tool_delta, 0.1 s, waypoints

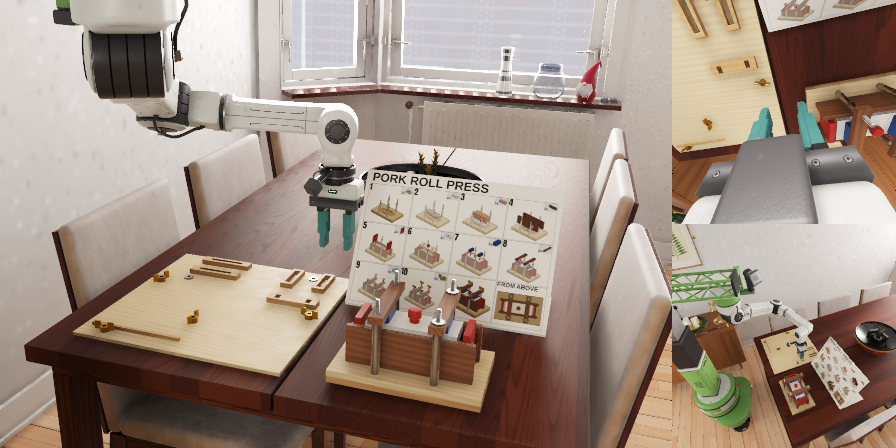R 9 507 1330, 0 100 0, 95 0 -33, 38. Base. Camera 694, 1 33 94, 100 -2 0

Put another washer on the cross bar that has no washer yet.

R520422516500500500500 B500500500
